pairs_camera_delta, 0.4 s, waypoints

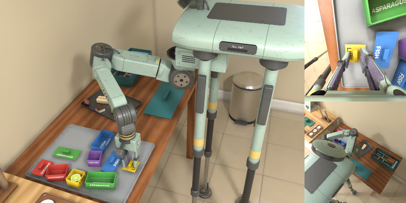R -86 243 1240, 5 80 60, -93 -18 31, 28. Base. Camera 961, -5 -80 -60

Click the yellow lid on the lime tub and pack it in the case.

position x=+0 y=+1 z=+1 rotation rx=+0.0 ry=+0.0 rz=+0.1 grip=-28 | base forward=+0 left=+0 turn_left=+0.0
